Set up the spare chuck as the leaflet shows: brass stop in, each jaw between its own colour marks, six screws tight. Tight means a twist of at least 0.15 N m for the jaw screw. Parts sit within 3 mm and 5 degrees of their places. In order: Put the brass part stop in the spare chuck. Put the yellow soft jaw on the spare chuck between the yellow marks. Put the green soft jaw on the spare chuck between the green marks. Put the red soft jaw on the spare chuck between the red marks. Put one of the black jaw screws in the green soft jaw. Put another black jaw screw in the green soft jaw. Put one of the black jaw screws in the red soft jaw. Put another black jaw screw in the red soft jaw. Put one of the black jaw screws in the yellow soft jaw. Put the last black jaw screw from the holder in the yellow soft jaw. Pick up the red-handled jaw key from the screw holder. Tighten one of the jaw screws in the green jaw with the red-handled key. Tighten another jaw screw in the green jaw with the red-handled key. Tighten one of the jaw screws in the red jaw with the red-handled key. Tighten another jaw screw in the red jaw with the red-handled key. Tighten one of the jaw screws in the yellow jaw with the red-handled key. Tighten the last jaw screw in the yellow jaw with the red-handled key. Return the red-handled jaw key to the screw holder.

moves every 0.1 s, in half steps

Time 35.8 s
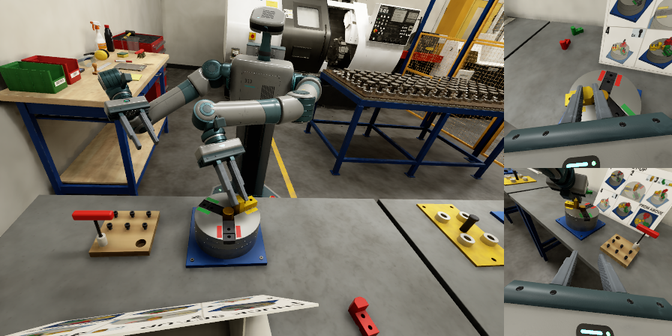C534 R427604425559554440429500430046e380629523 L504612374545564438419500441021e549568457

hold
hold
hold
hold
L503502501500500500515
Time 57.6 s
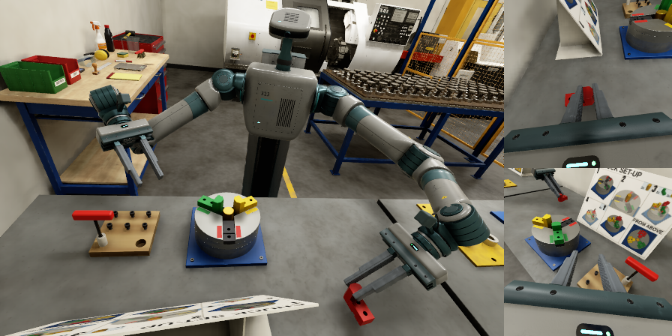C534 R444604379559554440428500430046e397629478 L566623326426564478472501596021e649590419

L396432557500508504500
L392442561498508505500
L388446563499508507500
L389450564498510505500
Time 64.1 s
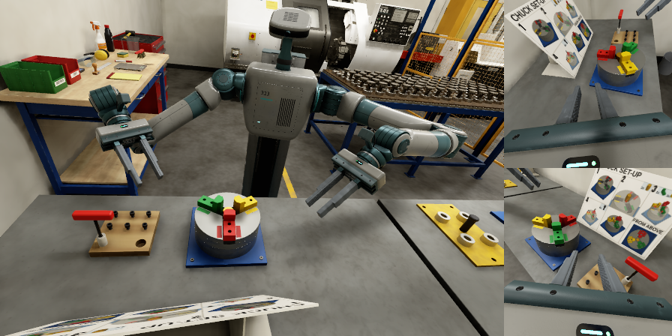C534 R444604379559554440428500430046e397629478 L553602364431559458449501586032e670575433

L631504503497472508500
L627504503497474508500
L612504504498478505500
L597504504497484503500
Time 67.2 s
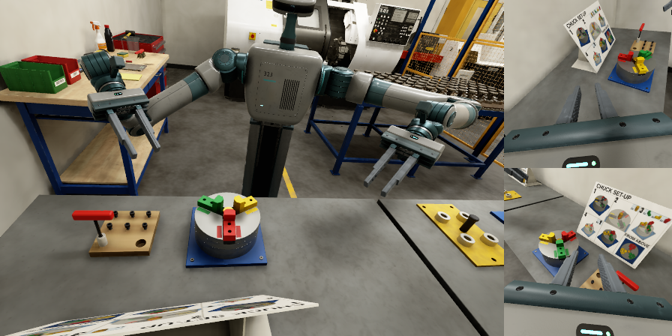C534 R444581379559554440428500430046e397608478 L582581364437554445435501576032e689557456

R501448502e503450497 L501448502e498452496
R501450502e504450498 L499448503e498450496
R499446503e501448497 L499446503e498448496
R499448503e501450497 L499448503e498450496
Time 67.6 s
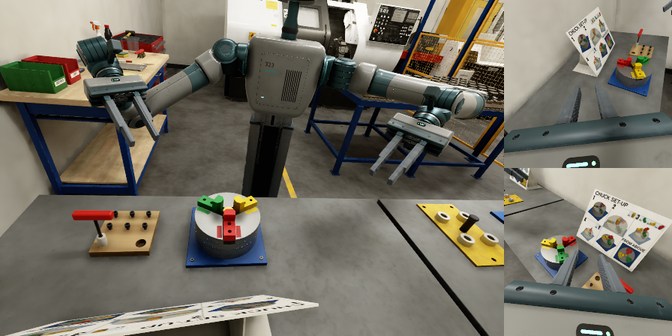C534 R444573379559554440428500430046e397599478 L582573364437554445435501576032e689548456

R499448503e501450497 L499448503e498452496
R501450502e504452498 L501450502e498452496
R501446502e504448498 L501448502e498450496
R501444502e503446497 L501444502e498446496
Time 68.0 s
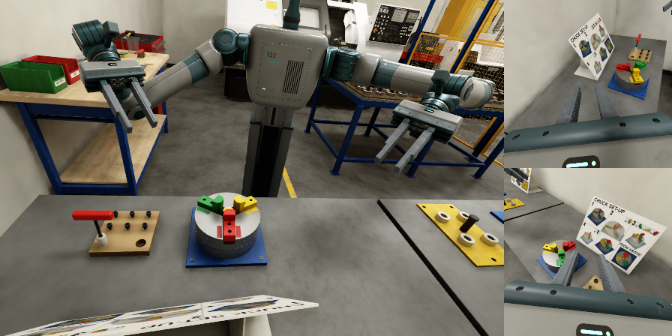C534 R444564379559554440428500430046e397590478 L582564364437554445435501576032e689539456

R500444504e501446497 L501444502e498446496
R500450504e502450499 L499450503e498450496
R499460503e503456503 L499460503e499454498
R501472502e504470500 L499472503e499468498
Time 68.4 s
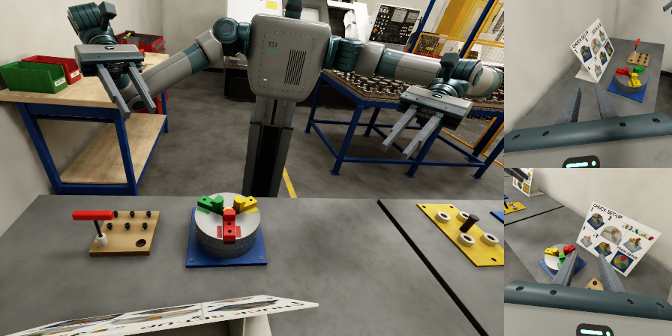C534 R444556379559554440428500430046e397582478 L582556364437554445435501576032e689530456

R501486502
hold
hold
hold
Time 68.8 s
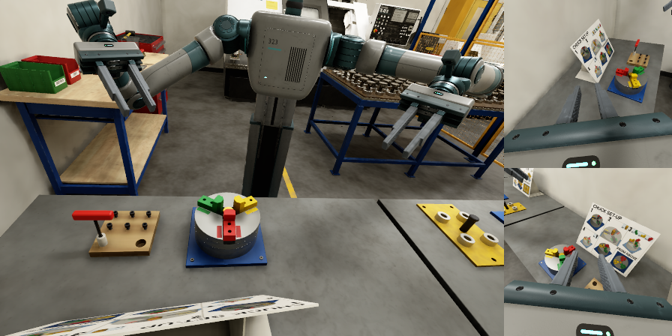C534 R444555379559554440428500430046e397580478 L582555364437554445435501576032e689528457

hold
R499522498502500504482
R498550492507498510500
R498582486514496520500
R497598484520494530500
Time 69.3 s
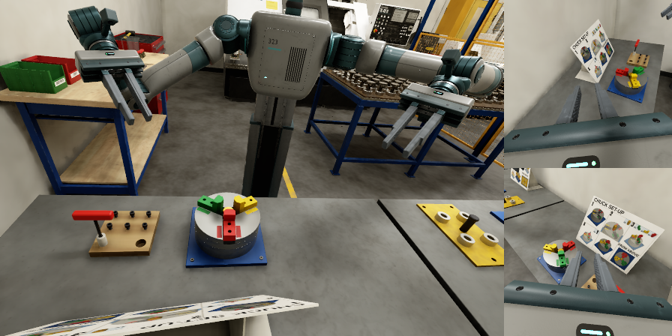C534 R443562378556559442429499430028e398580478 L582555364437554445435501576032e689528457

R495606485526494537500
R493608485529492539500e516482458
R491606486529492539500e523484450
R493604485529492539500
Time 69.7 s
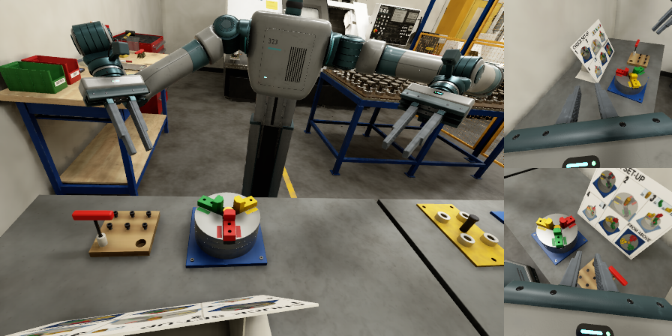C534 R443581375544578456433496426028e399578472 L582555364437554445435501576032e689528456

R492604488531492539500
R492604488531490539500
R492604488531490539500
R491602489531490539500e534474440
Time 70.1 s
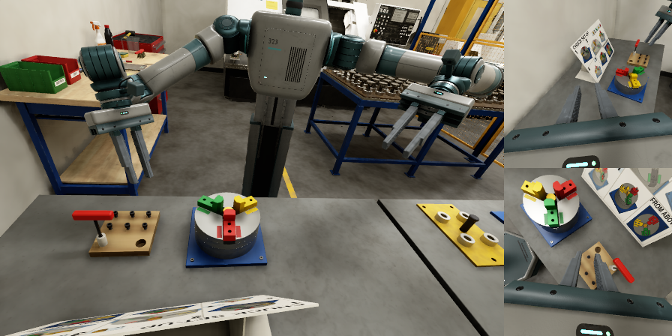C534 R441597372529591472438495422028e405575463 L582555364437554445435501576032e689528457

R491600489533490538500e540474438
R489598490532490536500
R491594491528490531500
R492586493522492525500
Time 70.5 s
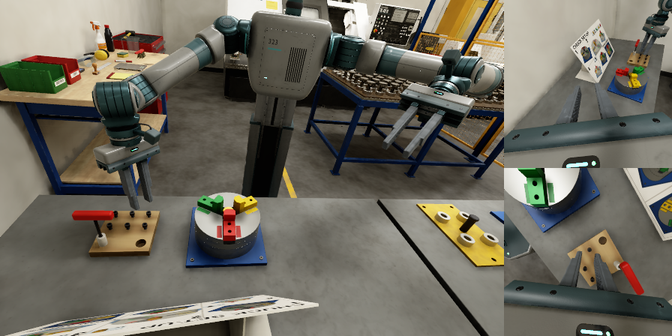C534 R440618370507600494444499417028e412572453 L582555364437554445435501576032e689528457

R494570496514496516500
R497552497
R498530501
hold
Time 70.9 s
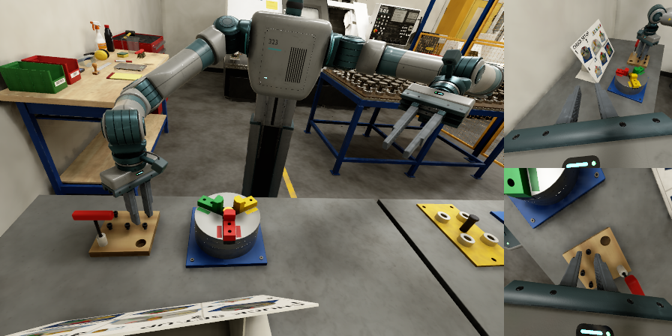C534 R439628369500600501446501416028e417573450 L582555364437554445435500576032e689528457

hold
hold
hold
hold
R500512500
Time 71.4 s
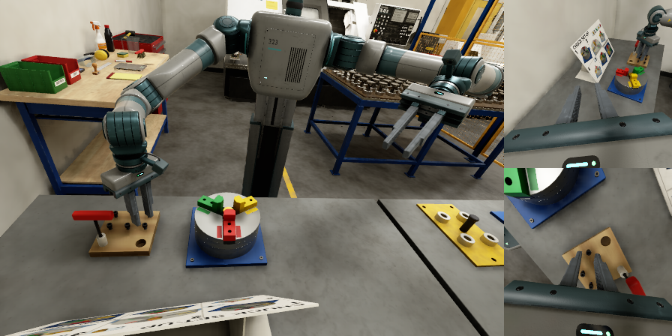C534 R439629369500600500446500416028e416573450 L582555364437554445435500576032e689528457

R500524500498498501500
R500530500
R498526501
R499514503500500500500
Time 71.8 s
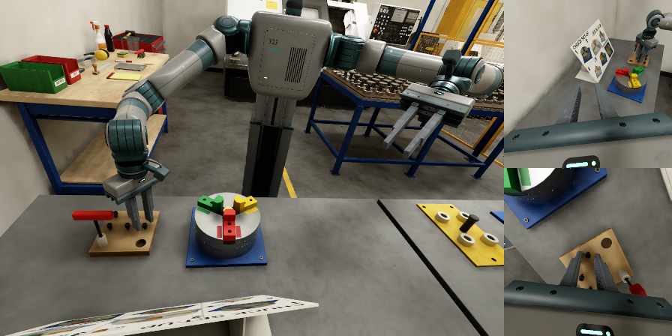C534 R439633368500600500447500415028e417575451 L582555364437554445435500576032e689528457

R499506503
hold
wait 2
R501498502500500500472
hold
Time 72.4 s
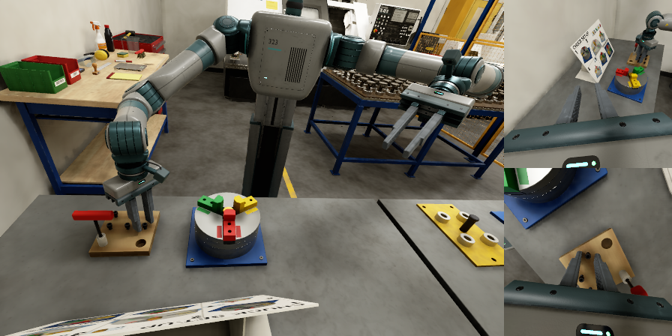C534 R439634368500600500446500416015e417575451 L582555364437554445435501576032e689528457

hold
R499498503
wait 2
R499476503
R502454504
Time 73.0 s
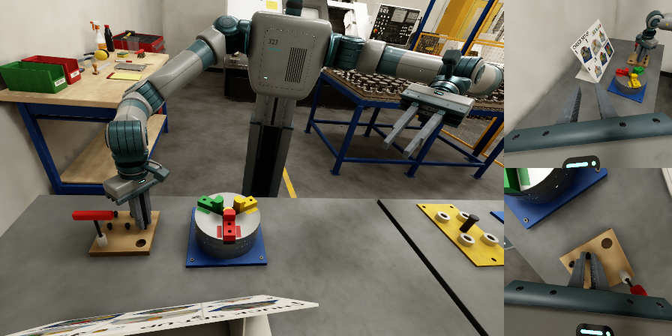C534 R439632368500600500446500416012e417575450 L582555364437554445435500576032e689528457

R511426506
R526414508500496500500
R554410513500494500500e495448476
R579414519500490500500e493430470
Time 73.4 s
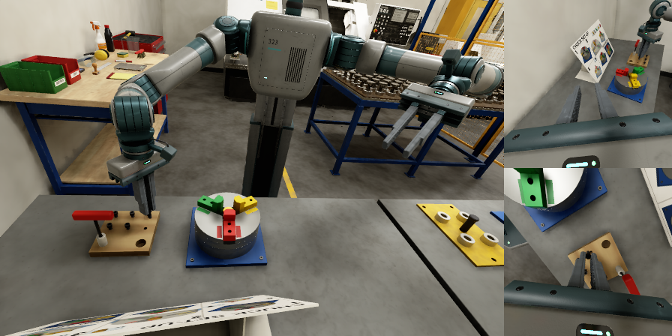C534 R445618369499600499448499414012e416570449 L582555364437554445435501576032e689528457

R597420524500488500500e494420468
R607428526502488499500e503416463
R611434526502488499500e515422460
R613440525501488497500e523428459
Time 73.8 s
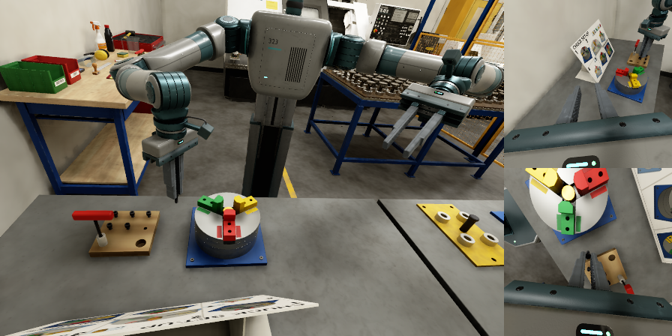C534 R463606373498600499455498411012e415556443 L582555364437554445435501576032e690528457

R614450527501488497500e534442458
R608464525502488499500e539450460
R587490522502492499500e538470467
R561516514e530494480
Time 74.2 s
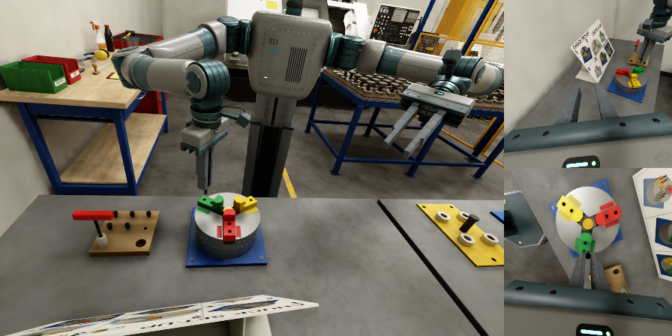C534 R481602377499600500460499408012e421547437 L583555364437554445435500576032e689528457

R531532510
R513534505
R502524504
hold
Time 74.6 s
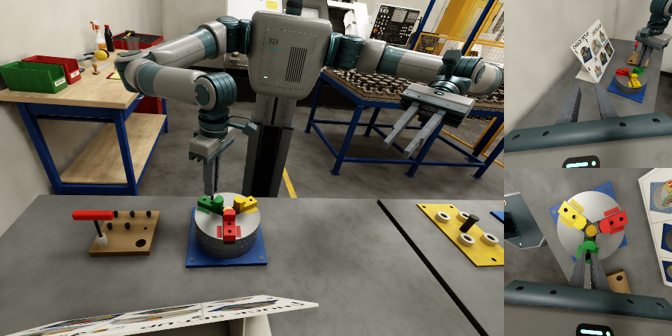C534 R484607377499600500460500408012e423549436 L582555364437554445435501576032e689528457

hold
hold
R498502501
R496508502500498500500
R496516502
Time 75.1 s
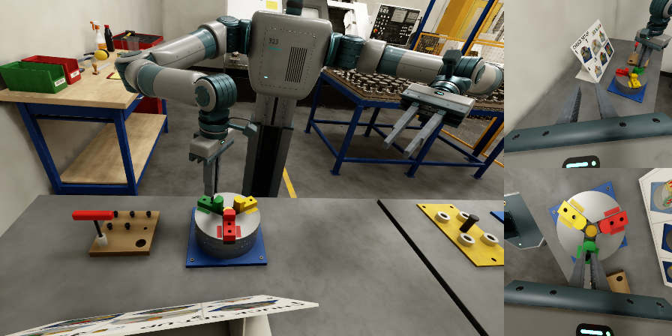C534 R484608377499600500461500408012e423549436 L583555364437554445435500576032e690528457

R498520501
R498524501
R498526501
R497522503
